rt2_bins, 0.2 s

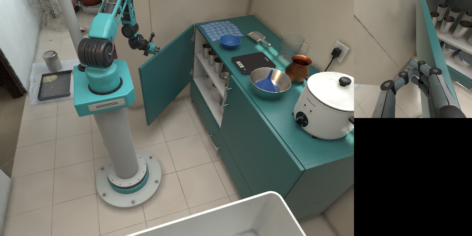R 360 414 228, 58 49 -65, 65 -76 0, 0, tips 0 -7 122, 19 1 122, 0 4 124, -19 1 123. Camera 92 -972 1093, 19 65 -73, 96 -29 -1

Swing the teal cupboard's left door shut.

0 150 101 125 131 126 118 254 128 128 128 128 128 128 128 128 128 128 128 128
